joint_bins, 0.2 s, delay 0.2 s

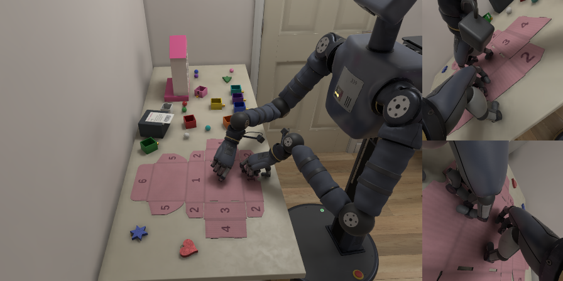R joints 25 14 -38 97 31 -67 -37, 541 -23 1, 34 -11 -93, 33 94 1, 30, tips 15 16 107, 16 79 107, 6 43 74, -10 40 66, -21 39 60. L joints 26 24 -67 120 0 -81 56, 412 4 -1, 8 -3 -100, -95 29 -9, 30, tips 16 -16 107, 16 -78 107, 6 -44 74, -10 -41 66, -22 -39 60. Torso joints 710. Base. Camera 699 831 849, -11 -78 -62, -99 16 -2

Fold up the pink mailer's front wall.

127 128 128 129 128 128 129 87 128 128 128 128 128 128 128 128 128 128 128 128 128 128 128 126 129 127 129 117 134 130 81 128 128 128 128 128 128 128 128 128 128 128 128 128 128 128 128 128 128 128
